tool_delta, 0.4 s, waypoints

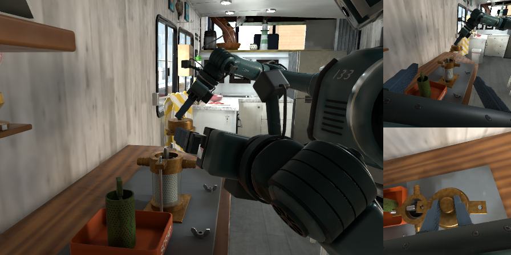R -35 140 898, -60 79 9, 12 -1 99, 27. L 40 108 411, -29 7 95, 93 26 26, 110. Base. Camera 1316, 0 20 98, 100 0 0

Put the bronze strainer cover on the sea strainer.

R514412509509502488473 L500500500 B500500500
